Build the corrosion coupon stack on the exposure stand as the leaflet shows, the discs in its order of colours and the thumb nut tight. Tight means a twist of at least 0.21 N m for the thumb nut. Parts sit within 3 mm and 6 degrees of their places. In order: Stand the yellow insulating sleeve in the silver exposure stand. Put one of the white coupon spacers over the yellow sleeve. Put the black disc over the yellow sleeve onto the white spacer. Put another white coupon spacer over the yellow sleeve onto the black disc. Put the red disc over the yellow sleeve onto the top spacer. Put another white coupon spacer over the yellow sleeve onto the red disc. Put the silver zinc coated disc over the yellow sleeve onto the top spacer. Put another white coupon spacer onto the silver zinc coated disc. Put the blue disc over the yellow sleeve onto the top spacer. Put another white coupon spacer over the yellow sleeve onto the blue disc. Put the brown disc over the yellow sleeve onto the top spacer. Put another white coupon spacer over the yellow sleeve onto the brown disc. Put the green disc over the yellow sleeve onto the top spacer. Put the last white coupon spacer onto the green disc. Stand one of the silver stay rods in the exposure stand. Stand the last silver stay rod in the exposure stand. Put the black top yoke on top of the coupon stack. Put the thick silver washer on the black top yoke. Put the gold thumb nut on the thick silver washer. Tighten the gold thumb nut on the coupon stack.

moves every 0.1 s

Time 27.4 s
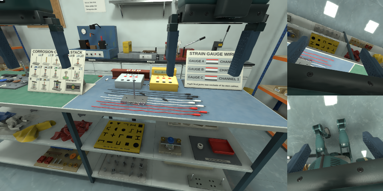C528 R528517305500600500600500501110e592496285 L442515316500600500400500499110e402482257 E500528

hold
R500498500 L500498500
R500493500e500493500 L500493500e500493500
R500486500e501486500 L500486500e500485500
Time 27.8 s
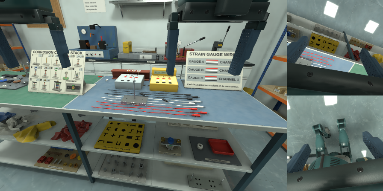C528 R528517305500600500600500501110e592497285 L442515316500600500400500499110e402483256 E500528

R500481500e500480500 L500480500e500480500
R500476500e499478500 L500476500e501479500
R500475500e498478500 L500475500e502478500
R500478500e499479500 L500478500e501479500
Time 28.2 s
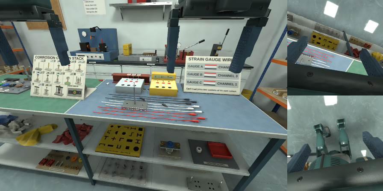C528 R528515305500600500600500501110e592497285 L442513316500600500400500499110e403483257 E500528

R500480500e500480500 L500480500e500480500
R500480500e500480500 L500481500e499480500
R500479500e500479500 L500480500e500480500
R500480500e500479500 L500480500e500480500
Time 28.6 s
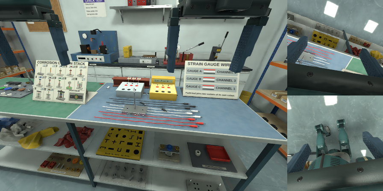C528 R528515305500600500600500501110e592497285 L442514316500600500400500499110e403483257 E500528

R500480500e500480500 L500479500e500480500
R500480500e500480500 L500480500e500480500
R500481500e500480500 L500481500e500480500
R500481500e500480500 L500481500e500480500
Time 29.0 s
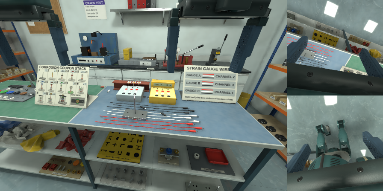C528 R528515305501600500600499501110e592497285 L442514316500600500400500499110e403483257 E500528

R500483500e501481500 L500483500e499481500
R500489500e503485501 L500489500e497484500
hold
hold
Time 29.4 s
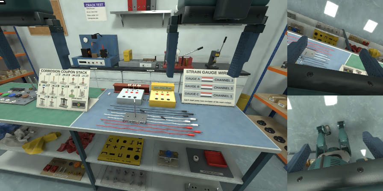C528 R528518305500600500600500501110e592496285 L442516316500600500400500499110e402482257 E500528

hold
hold
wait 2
B500501499
B500503498
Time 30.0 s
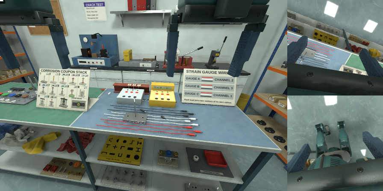C528 R528517305500600500600500501110e592496285 L442515316500600500400500499110e402483257 E500528

B500505497
B501506496
B501508495
B500510493
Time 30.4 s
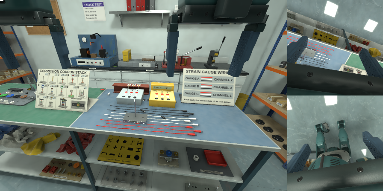C528 R528517305500600500600500501110e592496285 L442515316500600500400500499110e402483257 E500528

B500512492
B501514491
B501515490
B501517489
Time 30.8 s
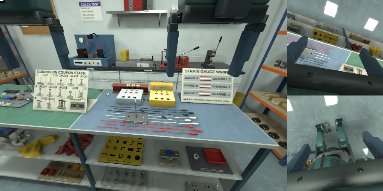C528 R528517305500600500600500501110e592496285 L442515316500600500400500499110e402483256 E500528

B501519487
B502520486
B502521486
B502523485
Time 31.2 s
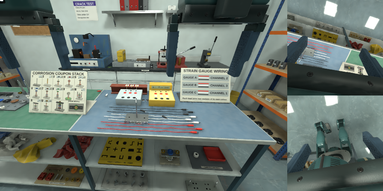C528 R528517305500600500600500501110e592496285 L442515316500600500400500499110e402483257 E500528

B502525483
B502526482
B502527482
B502529481
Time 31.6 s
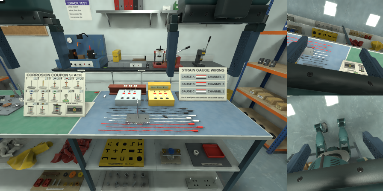C528 R528517305500600500600500501110e592496285 L442515316500600500400500499110e402483257 E500528

B502530480
B502531479
B502532478
B502534478
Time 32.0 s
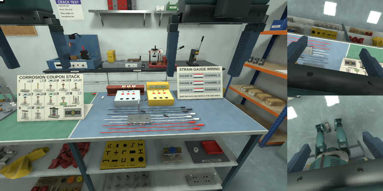C528 R528517305500600500600500501110e592496285 L442515316500600500400500499110e402483257 E500528

B503535477
B503535476
B503535476
L501500500 B503537476
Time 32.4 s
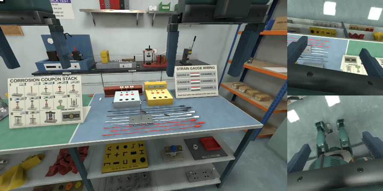C528 R528517305500600500600500501110e592496285 L442515316500600500400500499110e402483257 E500528

B503538475
B503538474
B503538474
B503539474
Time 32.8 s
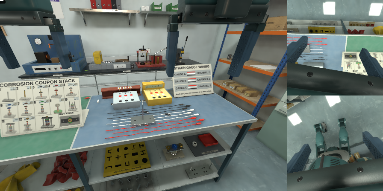C528 R528517305500600500600500501110e592496285 L442515316500600500400500499110e402483257 E500528

B503539474
B503540473
B503540473
B503540473
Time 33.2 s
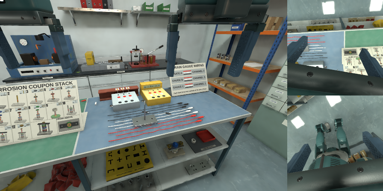C528 R528517305500600500600500501110e592496285 L442515316500600500400500499110e402483257 E500528

B503540474
B503540473
B503540473
B503539473
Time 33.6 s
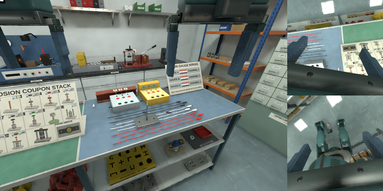C528 R528517305500600500600500501110e592496285 L442515316500600500400500499110e402483257 E500528

B504539474
B504539474
B503539474
B502538475
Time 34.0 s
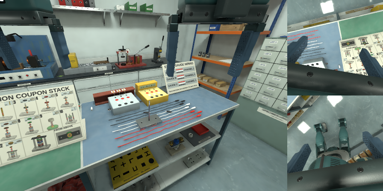C528 R528517305500600500600500501110e592496285 L442515316500600500400500499110e402483256 E500528

B503537475
B503536475
B503536476
B502535477
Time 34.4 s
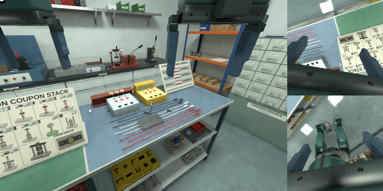C528 R528517305500600500600500501110e592496285 L442515316500600500400500499110e402483256 E500528

B502534477
B503533478
B503532479
B502531479
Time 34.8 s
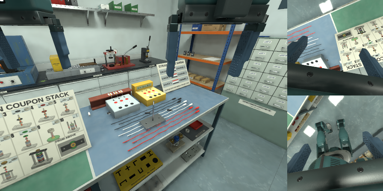C528 R528517305500600500600500501110e592496285 L442515316500600500400500499110e402483257 E500528

B502530480
B502528481
B502527482
B502526483
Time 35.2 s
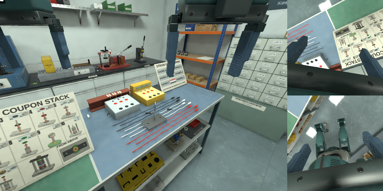C528 R528517305500600500600500501110e592496285 L442515316500600500400500499110e402483257 E500528

B502524484
B501523485
B501521485
B501520486
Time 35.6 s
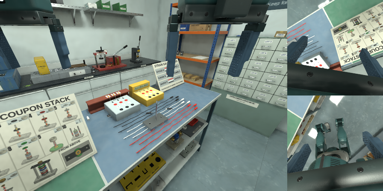C528 R528517305500600500600500501110e592496285 L442515316500600500400500499110e402483257 E500528

B502518488
B501516489
B501515490
B501513491
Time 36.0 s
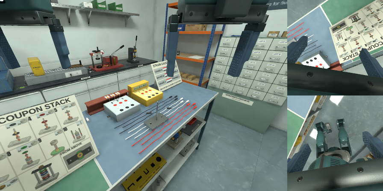C528 R528517305500600500600500501110e592496285 L442515316500600500400500499110e402483257 E500528

B501511493
B500510494
B500508495
B500506496
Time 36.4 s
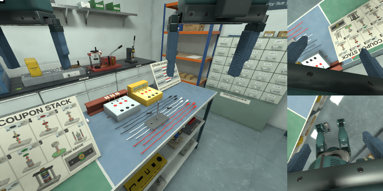C528 R528517305500600500600500501110e592496285 L442515316500600500400500499110e402483257 E500528

B501504497
hold
hold
hold
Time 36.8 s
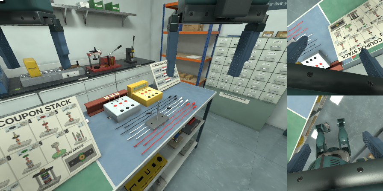C528 R528517305500600500600500501110e592496285 L442515316500600500400500499110e402483256 E500528

hold
hold
hold
E514502
E541505
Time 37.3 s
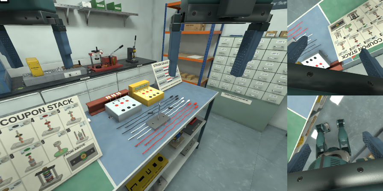C528 R531517304500600500600500498110e594496282 L444515318500600500400500502110e403482260 E502529

E575509
E604513
E619515
E618515
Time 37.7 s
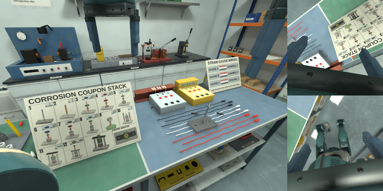C531 R560516285500600500590500455110e608495238 L488514334500600500411500545110e426481299 E527532

E599513
E566509
hold
hold
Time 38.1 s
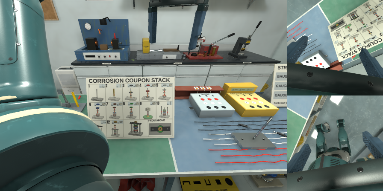C533 R574515266500600500573500432110e607494208 L519513334500600500427500568110e449480318 E543534

hold
hold
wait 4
L500500502501499500500
L501501505503498499500
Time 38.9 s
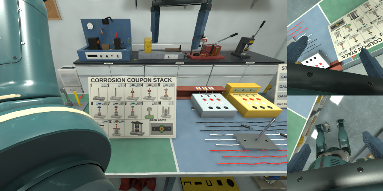C533 R574515266500600500573500431110e607494207 L520513334500600501427500568110e450480318 E544534

L501501507505497499500
L501502510507497499500
L501502513509496498500
L502501516510494498500
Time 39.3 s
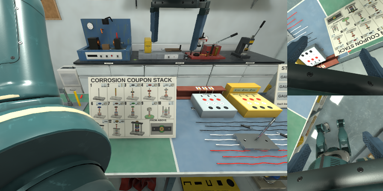C533 R574515266500600500573500431110e607494207 L520514339502599511424494564110e449480317 E544534

L502500519512494497500
L502499522514494496500
L501497524516494496500
L501495526518494495500
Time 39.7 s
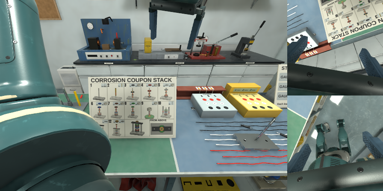C533 R574515266500600500573500431110e607494207 L521514348505595532417486554110e447479315 E544534

L502492527519494494500
L502489528520495493500
L502485528522496493500
L502481527523498493500
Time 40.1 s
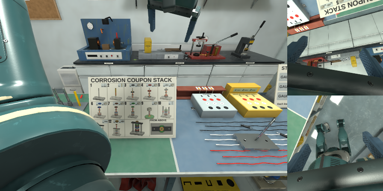C533 R574515266500600500573500431110e607494207 L521509361510579560411479542110e444478312 E544534

L503478525523499492500
L505475523524501491500
L506473519525504492500e490497489
L507471514525506493500e490496487
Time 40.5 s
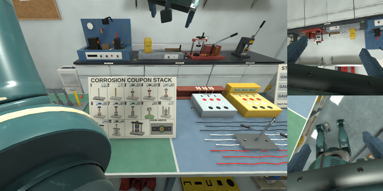C533 R574515266500600500573500431110e607494207 L523498371519551584409476535110e440477308 E544534

L510469507524509493500e490498488
L513470501523512494500e489499489
L514473495523514496500e488499489
L516476488522517498500e487500489
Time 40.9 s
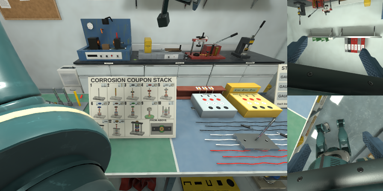C533 R574515266500600500573500431110e607494207 L528485372537516592413470540110e436476303 E544534

L518479481521520501500e486501489
L519483476520522505500e485502490
L518487472521524510500e484504492
L515489471524525516500e482508494
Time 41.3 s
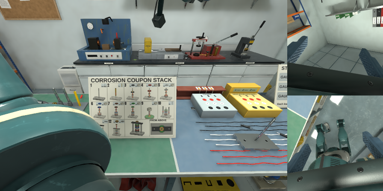C533 R574515266500600500573500431110e607494207 L537477362565493575433449553110e429477298 E544534

L510488475528524520500e481511498
L503486482532521522500e482513503
L496485489536517523500e482514507
L490483496538514521500
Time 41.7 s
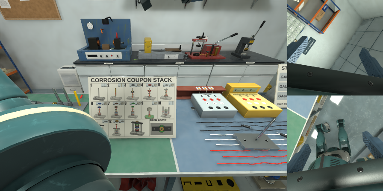C533 R574515266500600500573500431110e607494207 L539471353588490547473410533110e421482299 E544534

L485484501537512518500
L480486504537511516500e487517511
L477489506537510514500e488517511
L475492509537509512500e489516511
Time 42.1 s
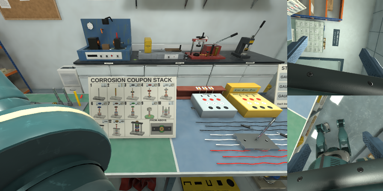C533 R574515266500600500573500431110e607494207 L530464355596494527500402479110e416489303 E544534

L473496511537508511500e491515510
L470500512537507512500e491516510
L468505514537506512500e492516509
L465511518537506513500e493514508
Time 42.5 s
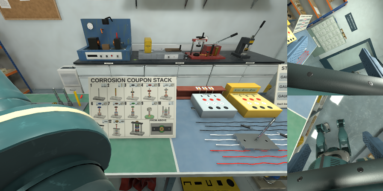C533 R574515266500600500573500431110e607494207 L517465360599501515511430429110e411496307 E544534

L460518524536505516500e494513507
L453528533536502521500e495511505
L445538541533498527500e496507502
L438541545526494530500e497502498
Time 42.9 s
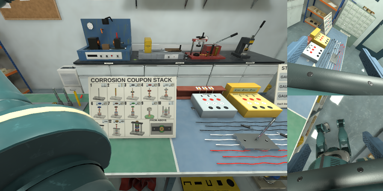C533 R574515266500600500573500431110e607494207 L496477374595524519523482404110e409501309 E544534

L434538544517489530500e498498495
L430533541510484529500e499495492
L424527535505480527500e498493490
L417521528501477524500e497493488
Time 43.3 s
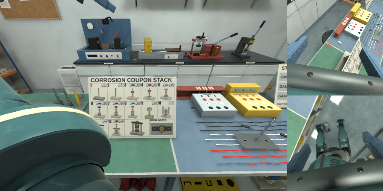C533 R574515266500600500573500431110e607494207 L464492392570556544544514411110e407500307 E544534

L411516520499476521500e497494487
L406514511496474518500e496496487
L401513501494472516500e494497486
L399513491493471512500e492500485
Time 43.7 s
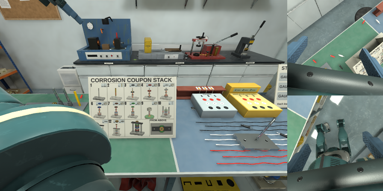C533 R574515266500600500573500431110e607494207 L423499397532574560569525432110e405499301 E544534

L402514481492472508500e492502485
L410516474491474505500e492504487
L422517471491476503500e492505489
L434517469492478501500e491506490
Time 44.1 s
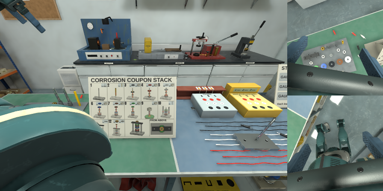C533 R574515266500600500573500431110e607494207 L384507386504583555588523459110e401502296 E544534

L445517469492481500500e493506491
L453516471493484499500e494505493
L462514474494486499500e495505494
L470513476495488499500
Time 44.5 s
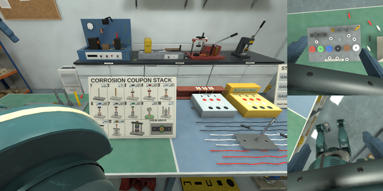C533 R574515266500600500573500431110e607494207 L363515373493589545596518480110e398505292 E544534

L476511480496490499500
L483509485496493499500
L489506490497495499500
L494503495
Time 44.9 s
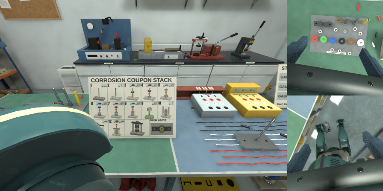C533 R574515266500600500573500431110e607494207 L355519366490591539598515490110e397506291 E544534

hold
hold
L500499500
L501493501
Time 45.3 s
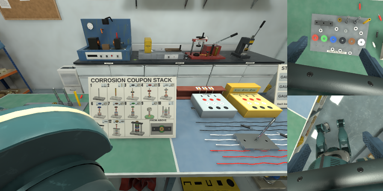C533 R574515266500600500573500431110e607494207 L354519366490591539598515491110e397506291 E544534

L503488503499500500460
L508494507498500499460
L514505512496501499460
L519516518494502499460
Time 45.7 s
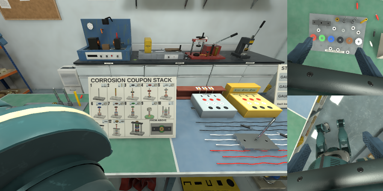C533 R574515266500600500573500431110e607494207 L359518370491593535598514489086e400503296 E544534

L524525522493502499460
L527531525492502498460
L528532526492502498460
L529532526492502498464
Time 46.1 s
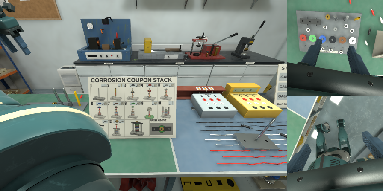C533 R574515266500600500573500431110e607494207 L371532381494597524598509484050e402506304 E544534

L529532526492502498500
L529532526492501498500
L529532526492501498500
L527534525492502499500
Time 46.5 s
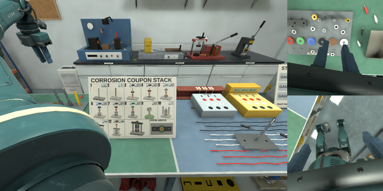C533 R574515266500600500573500431110e607494207 L384546393498599511598504481027e408511317 E544534

L524537523493502499500
L521541519494501498500e515521525
L517545516495500499500e511523520
L512548512496500499500
